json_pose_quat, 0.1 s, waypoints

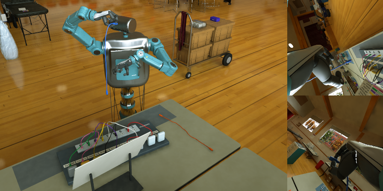R 473 -98 794, 37 65 -67, 34 58 74, 2, tips 19 34 106, 19 56 107, 6 45 62. L 456 -90 432, 85 -31 -43, 34 94 0, 29, tips 16 -16 107, 16 -78 108, 6 -43 75. Base. Camera 2022 -190 1244, -84 14 -53, 17 99 0
{"right": {"position": [0.473, -0.098, 0.794], "rotation": [0.102, 0.237, 0.882, 0.394], "gripper": 0.002, "thumb": [0.019, 0.034, 0.106], "index": [0.019, 0.056, 0.107], "middle": [0.006, 0.045, 0.062]}, "left": {"position": [0.456, -0.090, 0.432], "rotation": [0.527, 0.146, 0.832, -0.093], "gripper": 0.029, "thumb": [0.016, -0.016, 0.107], "index": [0.016, -0.078, 0.108], "middle": [0.006, -0.043, 0.075]}, "base": [0.000, 0.000, 0.000]}

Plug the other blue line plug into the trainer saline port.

{"right": {"gripper": 0.000, "thumb": [0.019, 0.040, 0.103], "index": [0.019, 0.050, 0.104], "middle": [0.006, 0.045, 0.063]}, "left": {"position": [0.456, -0.089, 0.432], "rotation": [0.527, 0.144, 0.832, -0.094], "thumb": [0.015, -0.016, 0.107], "middle": [0.007, -0.043, 0.074]}, "base": [0.001, 0.000, 0.000]}
